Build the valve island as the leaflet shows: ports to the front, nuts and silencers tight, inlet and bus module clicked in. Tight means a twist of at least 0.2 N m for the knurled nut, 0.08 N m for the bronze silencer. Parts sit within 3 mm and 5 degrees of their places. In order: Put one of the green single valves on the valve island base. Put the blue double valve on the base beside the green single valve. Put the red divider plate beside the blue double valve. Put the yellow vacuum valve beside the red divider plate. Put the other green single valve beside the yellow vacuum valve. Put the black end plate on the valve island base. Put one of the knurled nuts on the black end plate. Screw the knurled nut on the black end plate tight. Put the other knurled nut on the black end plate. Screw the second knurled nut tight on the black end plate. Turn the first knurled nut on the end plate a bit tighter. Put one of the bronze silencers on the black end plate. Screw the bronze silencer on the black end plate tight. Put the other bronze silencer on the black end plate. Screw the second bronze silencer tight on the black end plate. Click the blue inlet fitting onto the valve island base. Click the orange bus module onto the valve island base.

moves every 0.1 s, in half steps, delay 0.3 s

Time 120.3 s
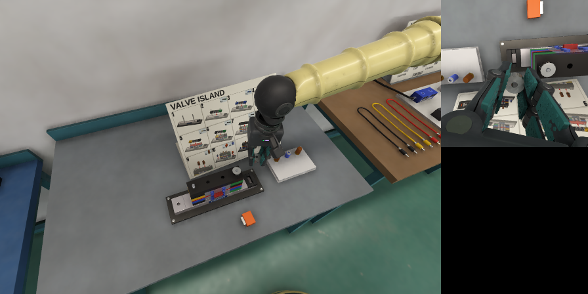C555 R527626330501600500400501490022e641541357

R393506458499400502500e384492487
R393516458499402502500e383504485
R402526463501410503500e395514484
R432534474501436503500e426518490
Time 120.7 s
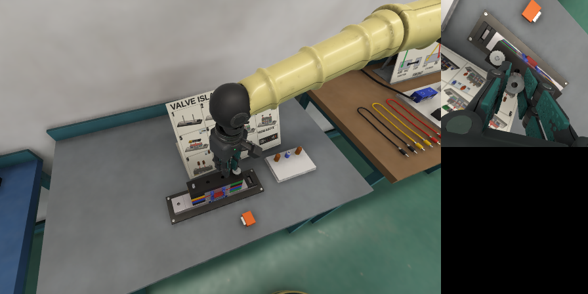C555 R504625321501600500434501425022e615535356

R464534487501464503500e459518496
R487522495
hold
R500500500500500500500
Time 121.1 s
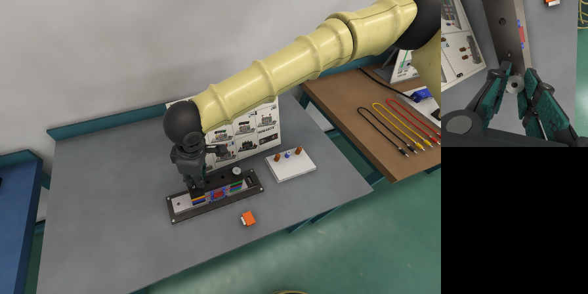C555 R484630314501600500491500400022e593536352

hold
R498500499500496500500
R499504502500472500500
R500510500500452500500
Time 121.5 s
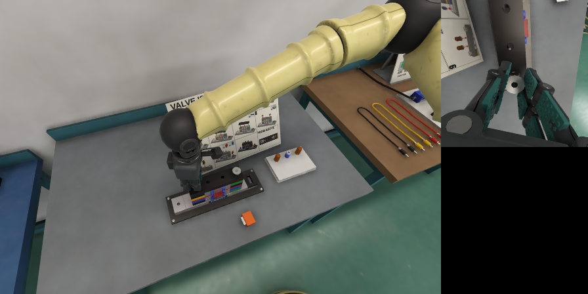C555 R483633313500600500498500400022e591538352

R500512500500466500500
R498510499e496514503
R498510499500498500500
R501510498
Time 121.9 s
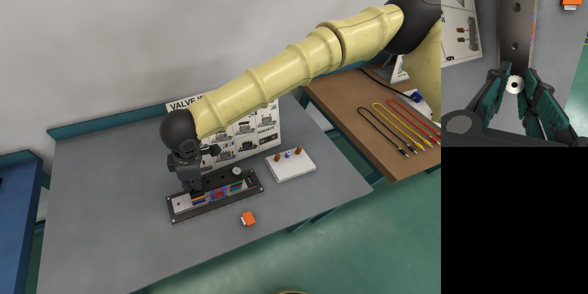C555 R482634313500600500517500401022e590539352

hold
hold
hold
R501506498
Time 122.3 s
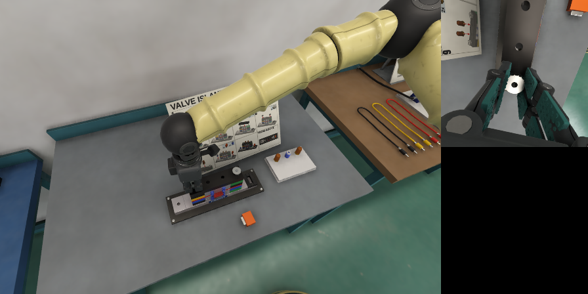C555 R482637313500600500522500402022e590541353

R501512498500508500500
R500510500500542500500
R501502498500580500500e496490495
R501502498500600500500
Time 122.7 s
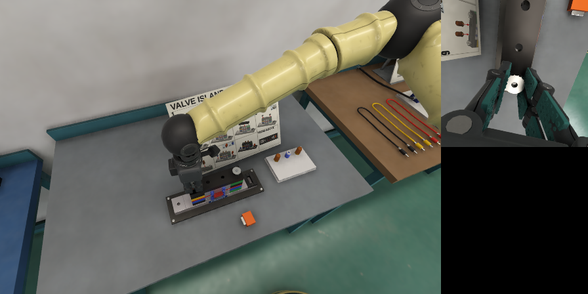C555 R482638313500600500521500402022e590541353

R501502498500604500500e494488494
R501502498500602500500
R501502498497602501500
R501502498497604501500e495484493
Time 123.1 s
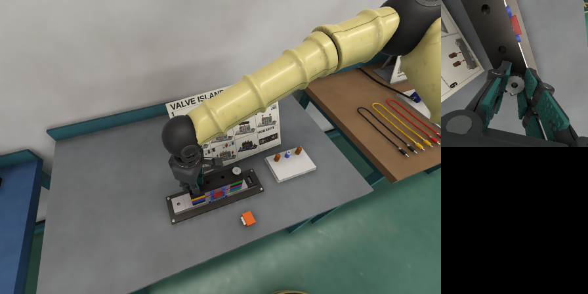C555 R482638313500600500463500407022e589539352

R501502498498604499500
R501502498498602499500e495484493
R501502498499602502500
R501502498499602502500e496482491
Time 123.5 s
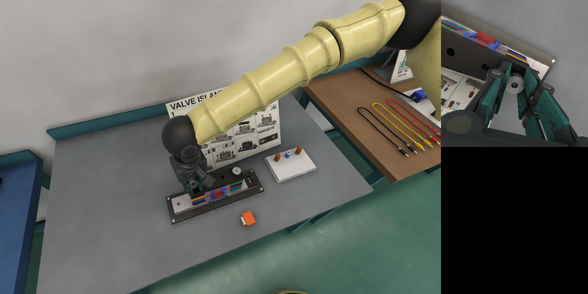C555 R482638313500600500408500460022e588535351

R501502498498602499500
R501502498498602499500e492480489
R501502498500602500500
R501502498498602499500e491478488
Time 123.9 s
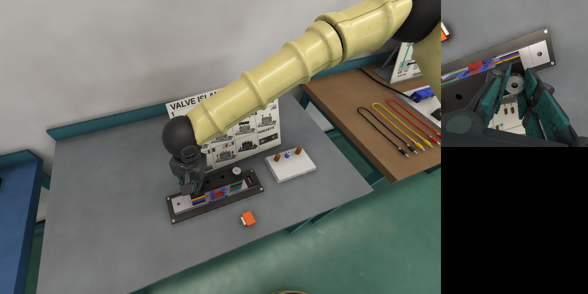C555 R482638314500600500406500535022e587530348

R501502498497604501500
R501502498499604502500e490476485
R502502496498606499500
R502504496498606499500e486470479
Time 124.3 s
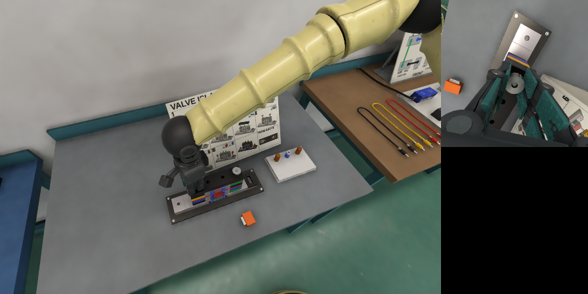C555 R482638314500600500458500591022e585525346

R500504496498606499500e486470479
R500504496498608499500
R500504496498608499500e483466473
R500504496497608501500
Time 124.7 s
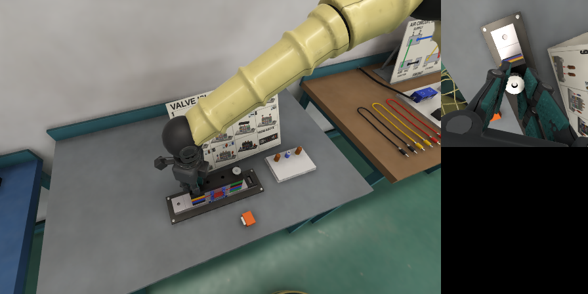C555 R482638314500600501535500594022e583518341

R500504496497608501500e479464468
R500504496498610499500e476462464
R500504496498612499500
R500504496498614499500e469458452
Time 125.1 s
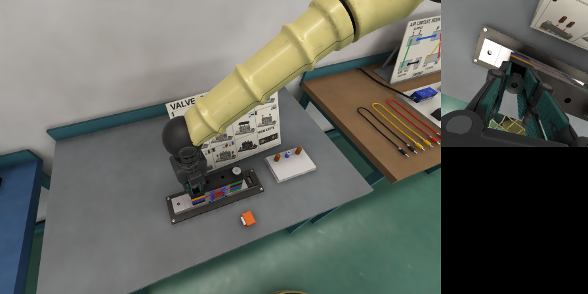C555 R482638314500600500592500538022e579510335

R501504494498614499500
R501504494497606501500e467462448
R500504496500564500500
hold
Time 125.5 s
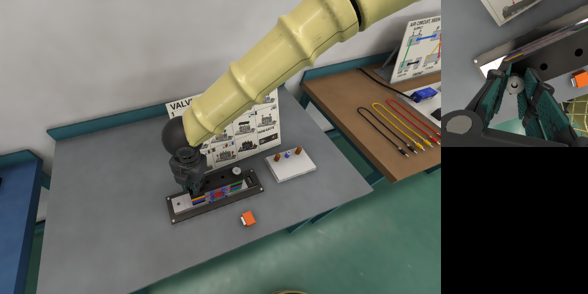C555 R482638314500600500590500456022e573501326

R500504496498502499500
hold
hold
R500504496500498500510
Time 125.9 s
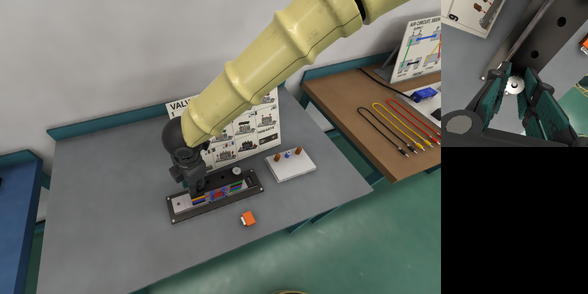C555 R482638314500600501566500425022e568495318

hold
R500504496
hold
R500498500500490500500
R500498500500450500500e519522533
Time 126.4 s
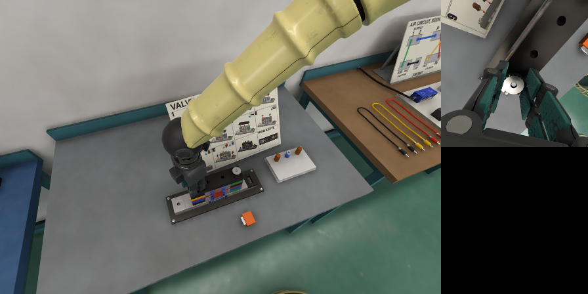C555 R482639313500600501566500425032e568495318

R499498497500410500500
R500500500500392500500e533546557
R500500500500390500500
R500500500500392500500e531548548
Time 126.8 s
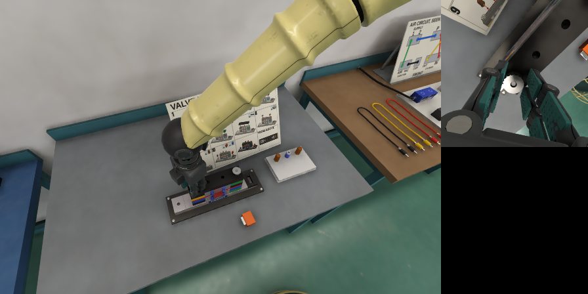C555 R482639313500600500577500436032e570497321

R500498500502392501500e528546545
R500500500502390501500
R500500500500390500500e520540534
R498500499501392498500e520544534
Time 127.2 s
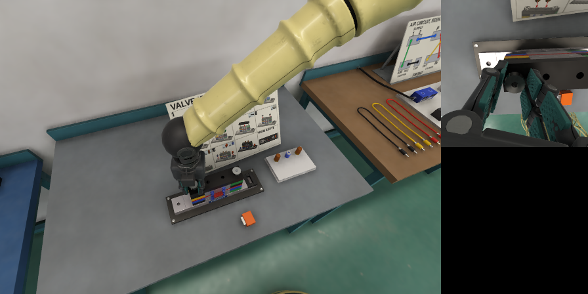C555 R482639313500600500599500513032e576507332

R500500500503392499500
R500500500502392501500e516534525
R501498498500394500500
R501498498500396500500e514532521
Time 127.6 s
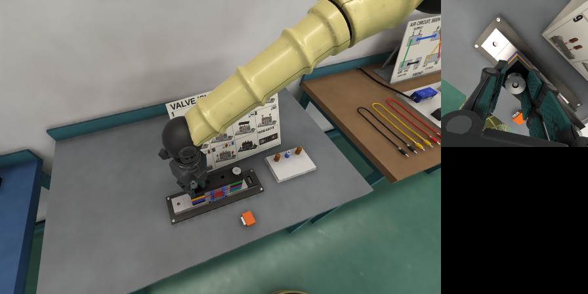C555 R482639313500600500558500582032e581516340

R500500500500396500500
R500500500500396500500e511530517
R499500497502396501500e509530516
R498500499502396501500
